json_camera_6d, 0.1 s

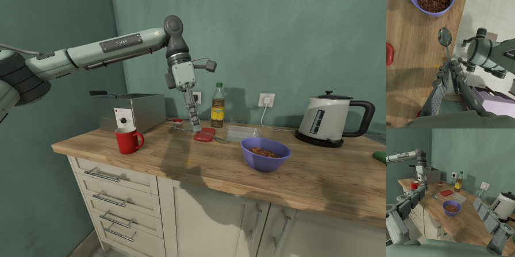R 300 -85 98, -39 -24 89, 92 -8 38, 116. L 8 -10 376, 25 95 20, 15 16 -98, 8. Head 17 20. Camera 1188, 0 -94 -34
{"right": {"position": [0.300, -0.085, 0.098], "rotation": [0.023, -0.966, -0.256, 0.921, -0.079, 0.381], "gripper": 0.116}, "left": {"position": [0.008, -0.010, 0.376], "rotation": [0.957, -0.272, 0.101, 0.149, 0.163, -0.975], "gripper": 0.008}, "head": [0.302, 0.345]}

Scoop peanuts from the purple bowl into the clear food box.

{"right": {"position": [0.300, -0.085, 0.098], "rotation": [0.024, -0.966, -0.256, 0.921, -0.078, 0.382], "gripper": 0.116}, "left": {"position": [0.031, -0.011, 0.361], "rotation": [0.931, -0.263, 0.252, 0.297, 0.148, -0.943], "gripper": 0.000}, "head": [0.303, 0.345]}
